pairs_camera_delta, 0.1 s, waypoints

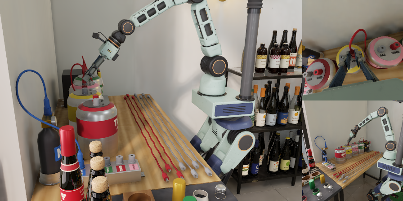R -287 -109 1290, -63 77 6, -25 -28 93, 16. Base. Camera 551, 0 -96 -29

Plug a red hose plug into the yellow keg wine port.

position x=+0 y=+13 z=+4 rotation rx=+0.7 ry=-0.1 rz=+0.0 grip=-16 | base forward=+0 left=+0 turn_left=+0.0
